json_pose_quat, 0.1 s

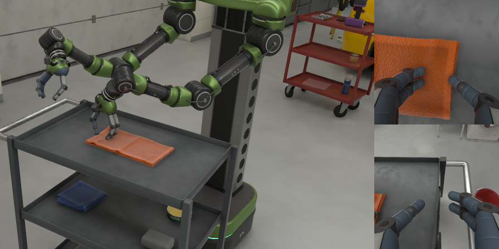R 764 -344 963, 59 17 -79, 27 -96 0, 40, tips 0 -29 145, 12 28 147, -12 28 147. L 704 -113 854, 16 6 -99, 11 -99 -4, 40, tips 0 30 145, 12 -28 147, -12 -28 146. Camera 1776 926 1637, -76 -47 -44, -56 82 8
{"right": {"position": [0.764, -0.344, 0.963], "rotation": [0.044, -0.936, -0.132, -0.323], "gripper": 0.040, "thumb": [0.000, -0.029, 0.145], "index": [0.012, 0.028, 0.147], "middle": [-0.012, 0.028, 0.147]}, "left": {"position": [0.704, -0.113, 0.854], "rotation": [0.024, -0.995, -0.053, -0.083], "gripper": 0.040, "thumb": [0.000, 0.030, 0.145], "index": [0.012, -0.028, 0.147], "middle": [-0.012, -0.028, 0.146]}}

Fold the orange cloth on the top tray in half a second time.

{"right": {"rotation": [0.044, -0.936, -0.131, -0.323], "middle": [-0.012, 0.029, 0.147]}, "left": {"position": [0.703, -0.114, 0.850], "rotation": [0.021, -0.995, -0.054, -0.076], "gripper": 0.041, "thumb": [0.000, 0.029, 0.145], "middle": [-0.012, -0.029, 0.147]}}
